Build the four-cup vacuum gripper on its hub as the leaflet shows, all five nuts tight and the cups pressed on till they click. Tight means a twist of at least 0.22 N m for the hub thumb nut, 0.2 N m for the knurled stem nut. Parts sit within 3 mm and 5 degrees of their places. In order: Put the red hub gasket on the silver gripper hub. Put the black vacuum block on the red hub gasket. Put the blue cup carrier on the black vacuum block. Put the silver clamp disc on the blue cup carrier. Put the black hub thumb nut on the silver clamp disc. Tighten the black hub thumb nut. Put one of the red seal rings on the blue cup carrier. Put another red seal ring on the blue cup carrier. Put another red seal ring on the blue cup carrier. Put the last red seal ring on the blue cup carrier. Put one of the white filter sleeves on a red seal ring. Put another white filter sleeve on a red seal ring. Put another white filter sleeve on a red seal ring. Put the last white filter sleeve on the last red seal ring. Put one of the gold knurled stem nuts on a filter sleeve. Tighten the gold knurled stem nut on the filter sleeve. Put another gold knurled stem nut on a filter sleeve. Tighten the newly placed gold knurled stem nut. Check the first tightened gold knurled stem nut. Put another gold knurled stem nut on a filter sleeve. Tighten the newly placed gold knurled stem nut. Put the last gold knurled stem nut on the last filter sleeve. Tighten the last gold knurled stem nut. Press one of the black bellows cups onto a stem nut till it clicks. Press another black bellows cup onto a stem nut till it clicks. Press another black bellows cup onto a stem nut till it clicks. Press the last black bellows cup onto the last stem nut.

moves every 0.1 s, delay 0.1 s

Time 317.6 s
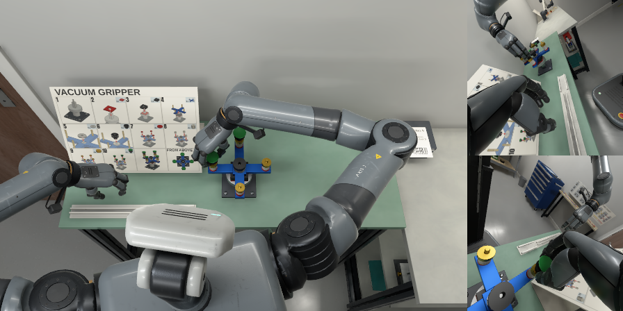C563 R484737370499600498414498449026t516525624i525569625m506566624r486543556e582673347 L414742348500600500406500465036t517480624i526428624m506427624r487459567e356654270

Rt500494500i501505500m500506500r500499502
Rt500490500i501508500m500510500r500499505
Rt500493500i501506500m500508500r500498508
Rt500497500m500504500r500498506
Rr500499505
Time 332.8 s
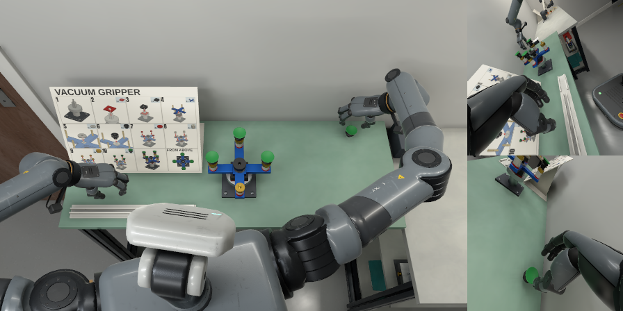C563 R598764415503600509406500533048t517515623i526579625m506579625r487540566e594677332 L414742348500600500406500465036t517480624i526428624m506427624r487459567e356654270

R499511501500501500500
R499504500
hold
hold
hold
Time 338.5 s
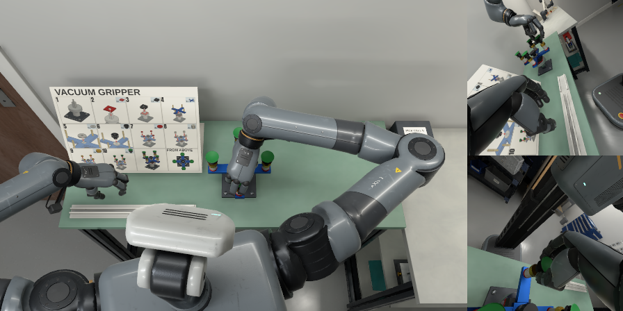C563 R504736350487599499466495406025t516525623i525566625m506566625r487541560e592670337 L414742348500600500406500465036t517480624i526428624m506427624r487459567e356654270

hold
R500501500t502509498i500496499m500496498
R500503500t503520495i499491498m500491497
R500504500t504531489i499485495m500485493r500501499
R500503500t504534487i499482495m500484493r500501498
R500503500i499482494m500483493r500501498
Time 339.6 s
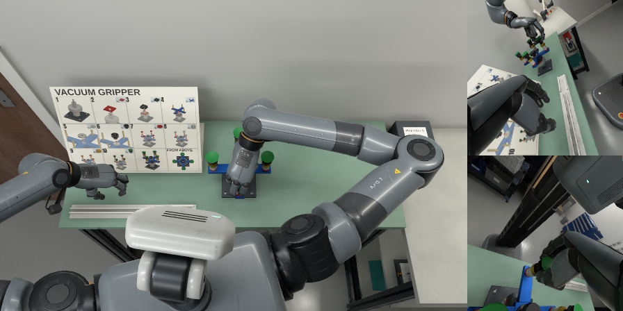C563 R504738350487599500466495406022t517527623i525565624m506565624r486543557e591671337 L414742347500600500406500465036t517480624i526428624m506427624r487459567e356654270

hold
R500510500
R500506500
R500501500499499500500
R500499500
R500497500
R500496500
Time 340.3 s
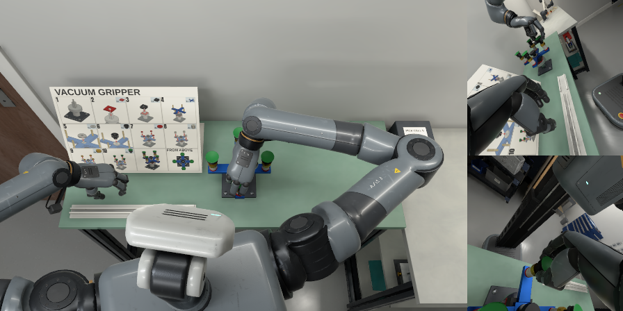C563 R504737350487599499467495406022t517527623i525565624m506566624r486543557e591671337 L414742348500600500406500465036t517480624i526428624m506427624r487459567e356654270

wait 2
R500498499
R500500499t502526491i499487496m500487495
Rt501509498i500495499m500496499
Rt500499500i500501500m500501500
Rt500499500i500501500m500501500
R500500500t500499500i500502500m500502500
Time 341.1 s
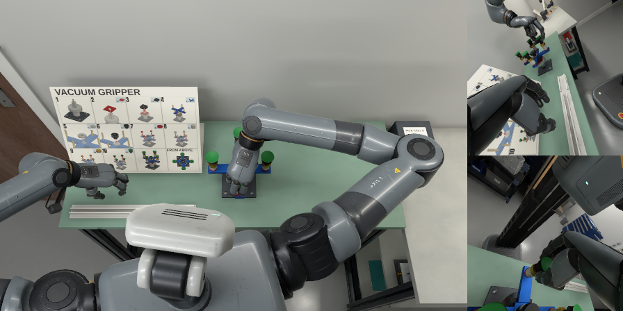C563 R504737350487599499467495406026t517525624i525567625m506567625r486543557e591671337 L414742348500600500406500465036t517480624i526428624m506427624r487459567e356654270

Rt500499500i500502500m500502500
Rt500495500i501506500m500506500r500499501
Rt500491500i501509500m500509500r500499505
Rt500493500i501506500m500507500
Rr500499505
Rt500499500r500499505
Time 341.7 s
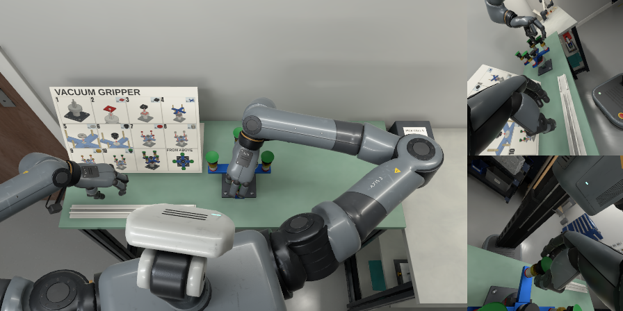C563 R504737350487599499467495406042t517517624i526576625m506576625r487542561e591671337 L414742348500600500406500465036t517480624i526428624m506427624r487459567e356654270

hold
Rt500501500r500499503
Rt500501500r500499502
hold
hold
R500488500
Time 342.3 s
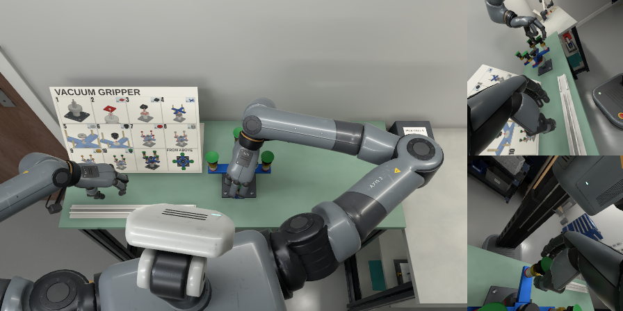C563 R504737350487599499467495406042t517517624i526576625m506577625r487540567e591671337 L414742348500600500406500465036t517480624i526428624m506427624r487459567e356654270

R501477500500501500500
R506476502500503500500
R514480506500506500500
R530487515500514499500
R545494523499523498500
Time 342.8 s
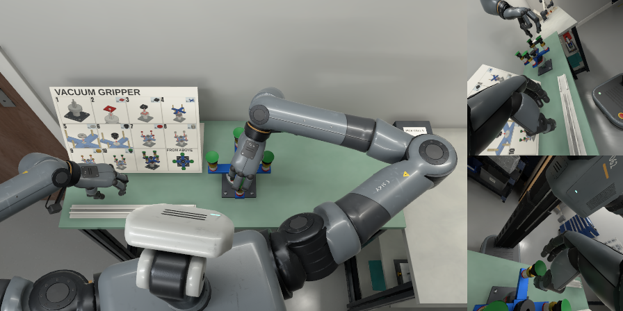C563 R511727354488599501456495410042t517518624i526576625m506577625r487540567e596661330 L414742348500600500406500465036t517480624i526428624m506427624r487459567e356654270

R555499528499531497500
R560500531499538496500
R561501531498543496500
R560503531498543497500
R561504532497542497500
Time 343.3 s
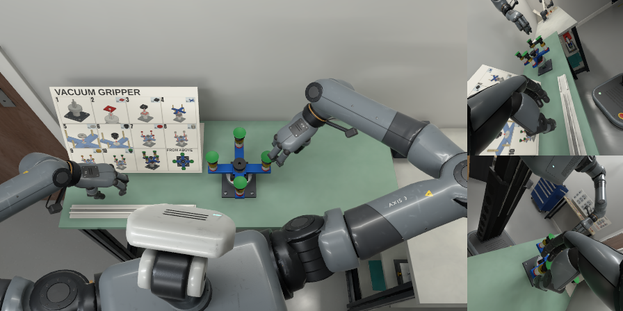C563 R542727371496600504408497461042t517518624i526576625m506577625r487540567e598642310 L414742347500600500406500465036t517480624i526428624m506427624r487459567e356654270

R560503532497539498500
R554503528498531498500
R546502523498524499500
R532501517499515499500
R520501511500508499500
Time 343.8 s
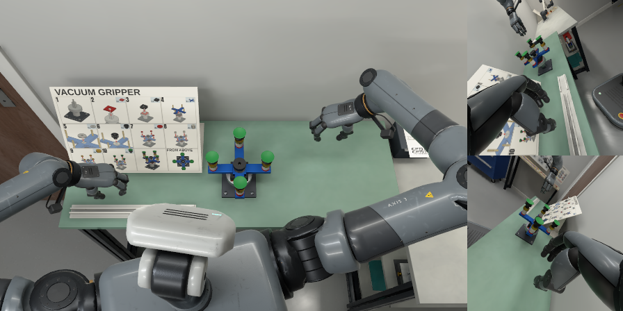C563 R569729385499600500401499514042t517518624i526576625m506577625r487540567e598639308 L414742348500600500406500465036t517480624i526428624m506427624r487459567e356654270

R509500505
hold
R499500499500500500500
hold
hold
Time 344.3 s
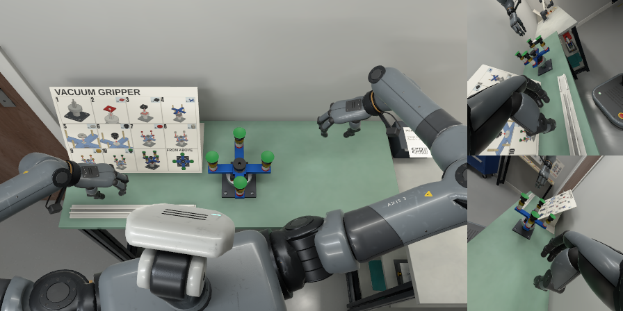C563 R571729386500600500401500517042t517518624i526576625m506577625r487540567e598640308 L414742348500600500406500465036t517480624i526428624m506427624r487459567e356654270

hold
hold
hold
hold
hold
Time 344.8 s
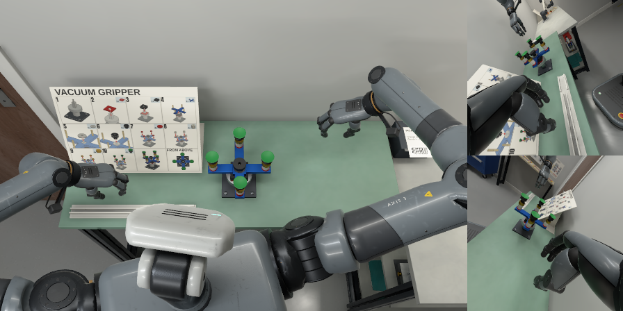C563 R571729386500600500401500517042t517518624i526576625m506577625r487540567e598640308 L414742348500600500406500465036t517480624i526428624m506427624r487459567e356654270

hold
hold
hold
hold
hold
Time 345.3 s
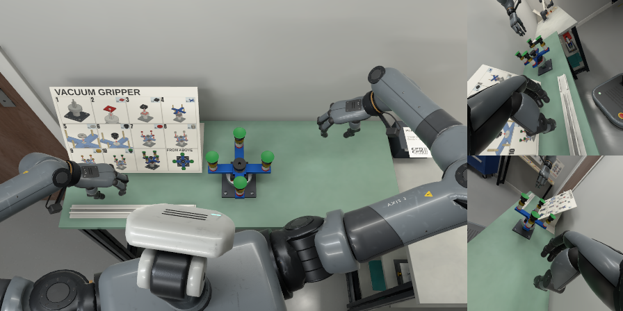C563 R571729386500600500401500517042t517518624i526576625m506577625r487540567e598640308 L414742348500600500406500465036t517480624i526428624m506427624r487459567e356654270

done
